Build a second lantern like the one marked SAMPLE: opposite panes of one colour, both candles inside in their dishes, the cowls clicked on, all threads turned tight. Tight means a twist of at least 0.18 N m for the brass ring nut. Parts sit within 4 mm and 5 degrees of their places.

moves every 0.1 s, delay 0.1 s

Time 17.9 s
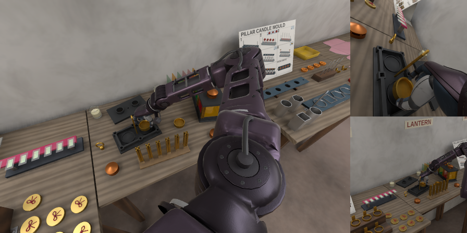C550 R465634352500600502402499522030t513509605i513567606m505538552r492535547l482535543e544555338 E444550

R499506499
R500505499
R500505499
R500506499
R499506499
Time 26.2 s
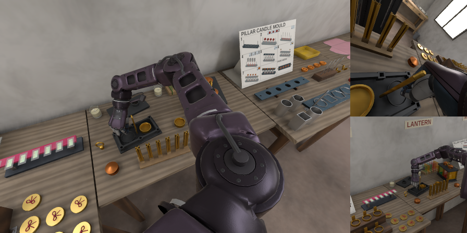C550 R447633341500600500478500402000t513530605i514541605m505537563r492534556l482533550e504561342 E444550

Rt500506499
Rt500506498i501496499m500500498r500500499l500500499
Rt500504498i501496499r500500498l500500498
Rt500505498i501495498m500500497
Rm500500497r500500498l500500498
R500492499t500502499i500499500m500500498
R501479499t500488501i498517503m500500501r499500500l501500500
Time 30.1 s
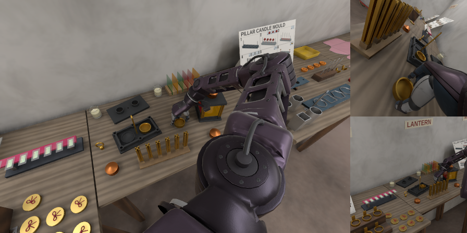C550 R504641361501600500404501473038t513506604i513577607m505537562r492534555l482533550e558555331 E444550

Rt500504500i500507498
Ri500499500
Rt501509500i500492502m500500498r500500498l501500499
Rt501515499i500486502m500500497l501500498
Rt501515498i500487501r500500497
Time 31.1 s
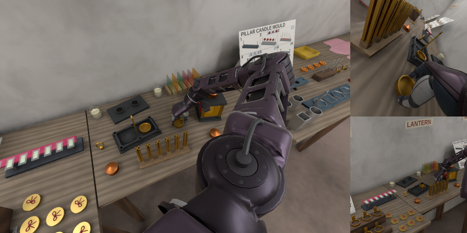C550 R504641361501600500404501473028t513515605i513574607m505537557r492534552l482533546e558555331 E444550

R500465499i500484499r500500498l500501498
R500453499
R500446498m500501498r500501498l500501498
R498444498
R497444498
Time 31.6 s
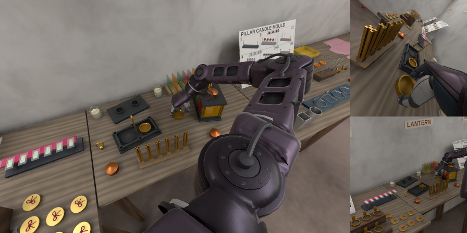C550 R504624361501600500404501473027t513516604i512574606m505537554r492534549l482534544e566553325 E444550

R490452496499495500500
R478464492499488500500i502484499r499501499l500501499
R464478488500481500500
R454490484500476500500t500516496l500501500
R449497481500472500500
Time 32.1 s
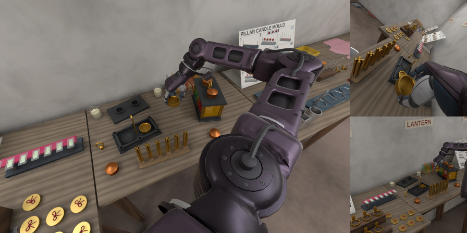C550 R496603359501600500408501461028t513516604i513574606m505538553r492535547l482535543e565552327 E444550

R447500480499471500500
R447500480499472500500
R447500480500472500500
R448500480500472501500
R448499480500472501500
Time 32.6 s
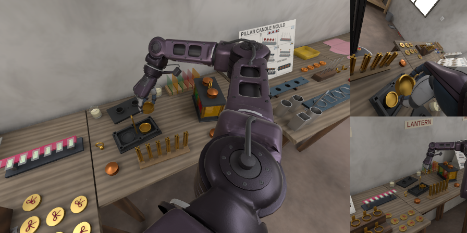C550 R471603350501600500437500422027t512516604i513575606m505538553r491535547l482535543e541552339 E444550

R452503481500474500500
R458509483501476500500
R469521487501482500500
R482536492501490501500
R493550496
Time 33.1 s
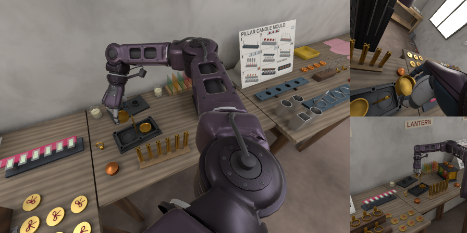C550 R449607342500600500475500403027t512516604i513575606m505538553r491535547l482535543e513552343 E444550

R498554499t502515497i500483499r500501500e481506498
R500549499e481504498
R500538500e485509498
R501527498
R501512499
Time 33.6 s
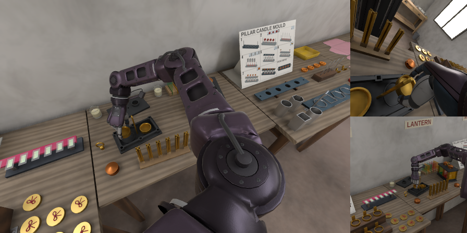C550 R447631341500600500478500403027t513516604i512574606m505538553r491536547l482535543e504559342 E444550

R501502499
R501499498500500500500
hold
R500499499
R501499501502500499500
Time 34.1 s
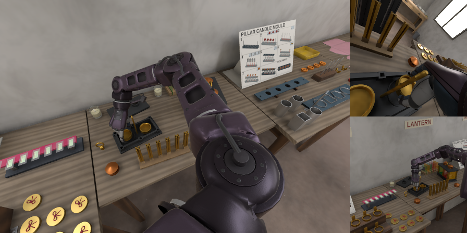C550 R447634341500600500477500403027t513516604i512574606m505538553r491536547l482535543e504561342 E444550

R502499503503500499500
R502499503503500499500
R502502502502500499500
R501504500
R500506499
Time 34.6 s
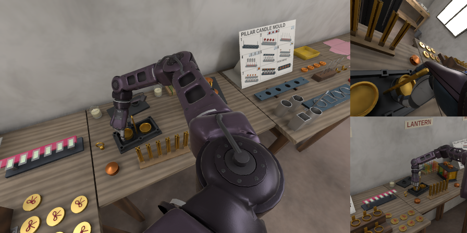C550 R448635343502600504477504403027t513516604i512574606m505538553r491536547l482535543e504560342 E444550

R500505498
R500505498
R500505499
R500505499
R500505499
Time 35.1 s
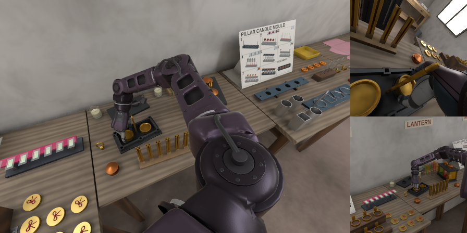C550 R448638343502600504477504403027t513516604i512574606m505538553r491536547l482535543e503562341 E444550

R500505498t500516496
R500503499
R500499499
hold
hold
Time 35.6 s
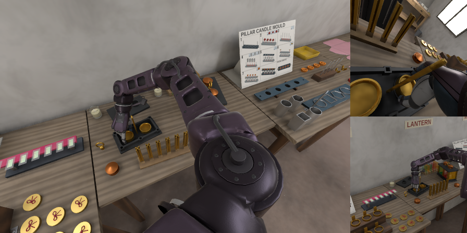C550 R448639343502600503478504403027t512516604i512574606m505538553r491536547l482535543e502563341 E444550

hold
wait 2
R501490499
R501482499
R500483499
hold
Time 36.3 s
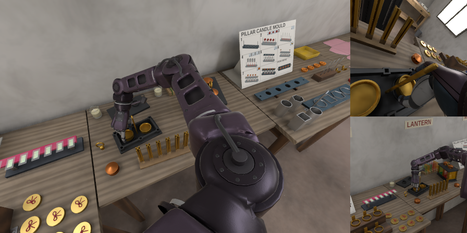C550 R448636342502600504477504403027t512516604i512574606m505538553r491536547l482535543e504561341 E444550

hold
hold
hold
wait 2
R500501499
R500504499
